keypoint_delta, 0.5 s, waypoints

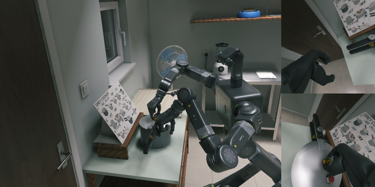R 45 726 1338, 0 100 0, -83 0 -55, 7, tips 16 33 124, 15 65 125, 7 45 63, -10 43 56, -22 42 51. L 76 608 956, 1 100 0, 100 -1 4, 44, tips 15 -17 124, 24 -76 125, 6 -77 126, -10 -41 66, -21 -39 60. Base. Camera 911, -3 38 92, 100 7 0

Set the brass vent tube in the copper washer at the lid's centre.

R500501499496500477506500526t501525490i505473489m500500500r500500500l501500500 L500500500496500500505500500t500500500i500500500m500501500r500500500l500500500 B500500500
